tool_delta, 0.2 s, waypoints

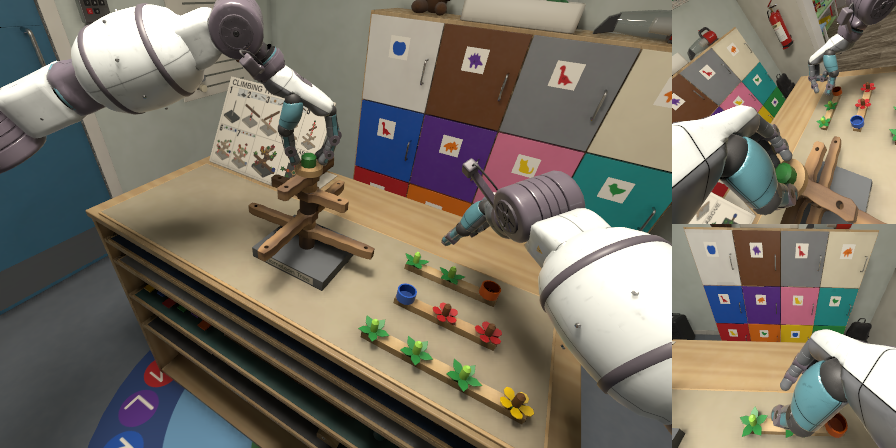R 278 420 555, -36 87 34, 70 1 71, 13, tips 21 35 153, 23 81 155, 9 55 93. L -36 298 632, -1 100 -1, -94 -1 -35, 35, tips 21 -31 154, 34 -86 155, 9 -86 155. Base. Camera 572, 4 59 80, 100 -7 0

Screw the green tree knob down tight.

R501501501499500501499t500499500i500500500m500499499 L500500500500501412499t500500499m500500500 B500500500
